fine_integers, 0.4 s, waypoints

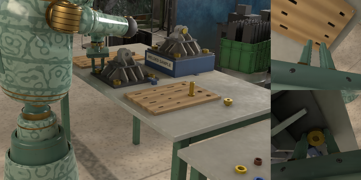R 368 109 844, 0 -2 -100, -96 27 0, 35. L 430 362 984, 0 1 -100, -96 -27 0, 18. Base. Camera -393 -1426 1376, 51 79 -35, 84 -54 2
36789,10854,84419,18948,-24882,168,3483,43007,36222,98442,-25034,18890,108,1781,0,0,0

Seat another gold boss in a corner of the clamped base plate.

36865,10862,85652,18943,-24908,218,2461,43043,36214,98455,-25035,18891,107,1781,0,2,-1
